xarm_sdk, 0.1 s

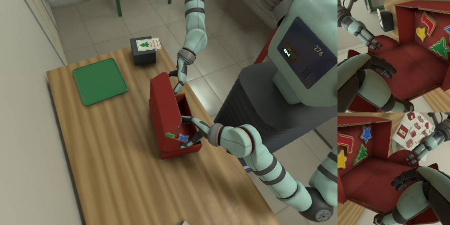R 495 -101 172, 82 -2 -58, 2 100 0, 60, tips 13 3 105, 18 75 106, 3 75 105. L 503 97 172, 82 -1 -57, 2 100 0, 60, tips 13 -3 105, 18 -75 105, 3 -75 106. Base. Camera 628 312 759, -17 -45 -87, -96 28 5
right.set_servo_cartesian([495.4, -101.2, 171.7, 179.9, 54.6, 178.8])
right.set_gripper_position(629)
right.move_thumb(12.8, 3.1, 104.7)
right.move_index(17.6, 75.5, 105.7)
right.move_middle(3.2, 75.3, 105.5)
left.set_servo_cartesian([503.0, 97.5, 171.7, 179.5, 55.0, 178.7])
left.set_gripper_position(628)
left.move_thumb(12.7, -3.0, 104.5)
left.move_index(18.0, -75.2, 105.3)
left.move_middle(2.9, -75.0, 105.6)
base.move(0.0, 0.0, 0.0)

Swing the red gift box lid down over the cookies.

right.set_servo_cartesian([490.8, -115.1, 174.5, 180.6, 54.7, 187.7])
right.set_gripper_position(639)
right.move_thumb(12.8, 1.5, 104.2)
right.move_index(17.5, 74.8, 105.1)
right.move_middle(3.2, 75.4, 105.5)
left.set_servo_cartesian([498.6, 111.8, 174.1, 178.5, 54.6, 169.9])
left.set_gripper_position(638)
left.move_thumb(12.7, -1.4, 105.0)
left.move_index(17.9, -75.4, 105.2)
left.move_middle(3.0, -75.0, 105.4)
base.move(0.0, -0.1, 0.0)
